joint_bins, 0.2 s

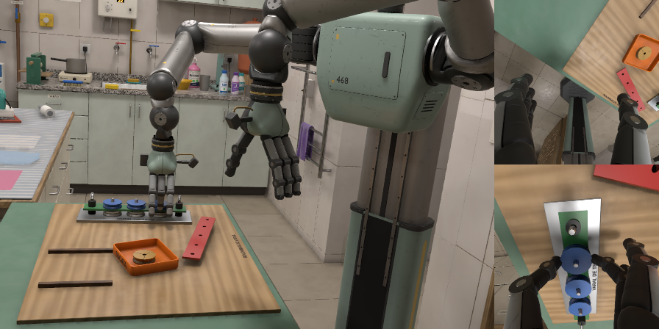R joints 90 71 -118 110 -64 -9 72, 416 -404 58, 0 0 -100, 56 83 0, 43, tips 0 -32 145, 23 78 145, 0 29 146, -23 78 145. L joints 117 15 -118 95 -68 24 -102, 541 63 262, 0 0 -100, 0 -100 0, 126, tips 0 76 145, 23 -74 147, 0 -74 147, -23 -74 147. Torso joints 873. Base. Camera 1247 709 527, -70 -67 -24, -71 70 9

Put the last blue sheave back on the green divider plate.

128 128 128 128 128 128 128 90 128 108 134 128 126 128 128 145 134 128 126 129 128 128 128 128 128 128 128 255 128 128 128 128 128 128 128 128 128 128 128 128 128 128 128 128
